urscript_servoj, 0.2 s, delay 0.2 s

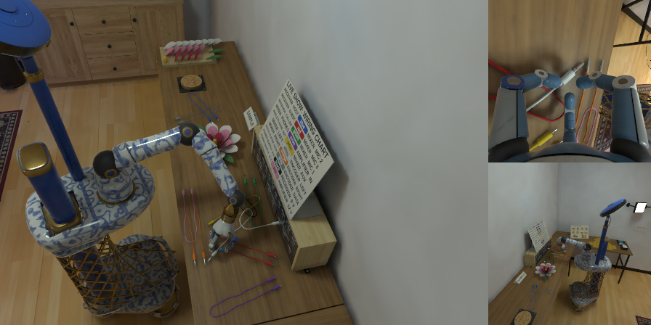R joints 6 74 -56 88 28 55 156, 327 -395 29, -51 -23 -83, -74 61 29, 26, tips 0 -23 132, 17 10 132, -17 10 132. Torso joints 582. Base. Camera -31 -1082 1430, 38 56 -74, 86 -52 5
servoj([0.0975, 1.2877, -0.9759, 1.5327, 0.4937, 0.9574, 2.7190])
rq_move(209)
set_thumb([0.000, -0.023, 0.132])
set_index([0.017, 0.010, 0.132])
set_middle([-0.017, 0.010, 0.132])
set_torso([0.582])
set_base([0.000, 0.000, 0.0000])

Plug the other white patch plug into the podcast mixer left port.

servoj([0.1032, 1.3063, -0.9648, 1.5253, 0.5029, 0.9441, 2.7250])
rq_move(206)
set_index([0.019, 0.011, 0.132])
set_middle([-0.019, 0.011, 0.133])
set_base([0.000, 0.000, 0.0003])
